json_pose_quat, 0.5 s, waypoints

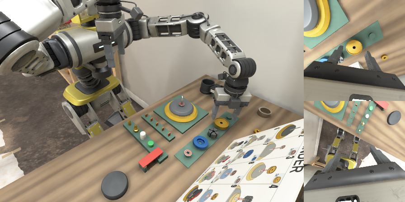R 229 -52 1072, 0 0 -100, 50 -87 0, 92. L 568 160 841, 0 0 -100, 82 57 0, 67. Base. Camera 639 -371 1289, -50 60 -63, 78 63 -1
{"right": {"position": [0.229, -0.052, 1.072], "rotation": [0.001, -0.966, -0.258, 0.001], "gripper": 0.092}, "left": {"position": [0.568, 0.160, 0.841], "rotation": [0.000, 0.465, 0.885, 0.001], "gripper": 0.067}, "base": [0.000, 0.000, 0.000]}

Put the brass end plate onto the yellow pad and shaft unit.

{"left": {"position": [0.569, 0.159, 0.807]}}
